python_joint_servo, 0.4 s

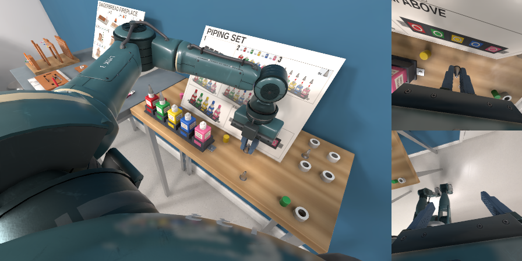R joints 119 80 -82 127 -63 115 -127, 287 -326 241, 0 0 -100, 0 -100 0, 110. L joints 93 41 -99 109 90 -83 70, 424 147 41, -1 0 -100, 3 -100 0, 15. Torso joints 362. Base. Camera 90 54 431, 52 47 -72, 67 -75 0
right.servo_j([2.077, 1.398, -1.437, 2.216, -1.091, 2.003, -2.211])
right.gripper.move(0.110)
left.servo_j([1.630, 0.710, -1.733, 1.910, 1.577, -1.445, 1.229])
left.gripper.move(0.015)
torso.move(0.362)
base.move(0.000, 0.000, 0.000)

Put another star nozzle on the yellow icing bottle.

right.servo_j([2.079, 1.395, -1.436, 2.213, -1.089, 2.006, -2.210])
left.servo_j([1.744, 0.897, -1.647, 1.977, 1.699, -1.590, 1.111])
left.gripper.move(0.012)
